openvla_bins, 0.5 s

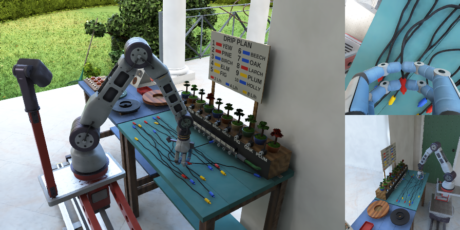R 54 244 1446, 1 89 45, 38 -42 82, 0, tips 18 -9 131, 18 6 131, -18 12 130, -18 -10 130. Base. Camera 915, 0 -89 -46

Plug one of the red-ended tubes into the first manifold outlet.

105 114 154 128 75 101 0 128 131 126 128 124 125 128 125 126 128 131 126 128 128 128
